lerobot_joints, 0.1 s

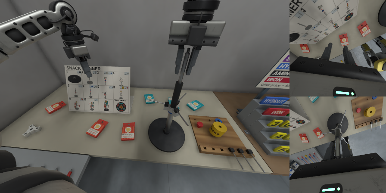R joints 132 6 -109 75 -47 90 53, 425 14 377, 0 0 -100, 15 -99 0, 23. L joints 112 71 -93 91 -82 108 -9, 419 420 302, 0 0 -100, -50 -87 0, 36. Torso joints 444. Base. Head 20 40. Camera 120 29 506, 72 26 -64, 34 -94 0
{"right_j1.pos": 131.6, "right_j2.pos": 5.8, "right_j3.pos": -108.7, "right_j4.pos": 74.6, "right_j5.pos": -46.9, "right_j6.pos": 90.3, "right_j7.pos": 53.4, "right_grip.pos": 21, "left_j1.pos": 112.2, "left_j2.pos": 71.1, "left_j3.pos": -93.0, "left_j4.pos": 90.6, "left_j5.pos": -82.4, "left_j6.pos": 108.0, "left_j7.pos": -9.5, "left_grip.pos": 33, "t1.pos": 443.8, "forward.pos": 0.0, "left.pos": 0.0, "turn_left.pos": 0.0, "pan.pos": 19.9, "tilt.pos": 40.1}

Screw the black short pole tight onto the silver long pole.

{"right_j1.pos": 128.5, "right_j2.pos": 6.9, "right_j3.pos": -104.4, "right_j4.pos": 74.9, "right_j5.pos": -50.6, "right_j6.pos": 92.2, "right_j7.pos": 27.8, "right_grip.pos": 21, "left_j1.pos": 112.1, "left_j2.pos": 71.1, "left_j3.pos": -93.1, "left_j4.pos": 90.7, "left_j5.pos": -82.4, "left_j6.pos": 108.0, "left_j7.pos": -9.4, "left_grip.pos": 33, "t1.pos": 444.3, "forward.pos": 0.1, "left.pos": 0.1, "turn_left.pos": 0.0, "pan.pos": 19.9, "tilt.pos": 40.1}
